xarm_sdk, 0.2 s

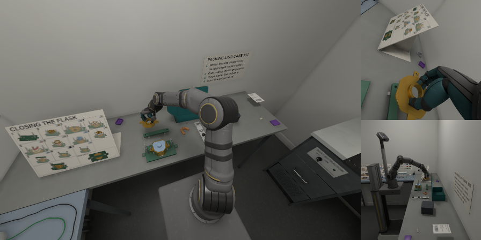R 536 162 158, 1 -1 -100, 65 76 0, 32, tips 13 16 104, 19 61 105, 3 60 105. Base. Camera 15 134 705, 63 -21 -74, -32 -95 0
arm.set_servo_cartesian([535.8, 162.4, 158.1, -179.9, 0.7, 139.6])
arm.set_gripper_position(335)
arm.move_thumb(12.7, 16.0, 104.4)
arm.move_index(18.6, 61.0, 105.3)
arm.move_middle(3.0, 59.8, 105.0)
base.move(0.0, 0.0, 0.0)

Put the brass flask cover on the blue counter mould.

arm.set_servo_cartesian([507.5, 173.6, 158.6, -180.2, 0.1, 152.6])
arm.set_gripper_position(183)
arm.move_thumb(14.7, 39.4, 98.1)
arm.move_index(17.5, 44.6, 101.0)
arm.move_middle(3.4, 52.5, 102.9)
base.move(0.1, 0.1, 0.0)
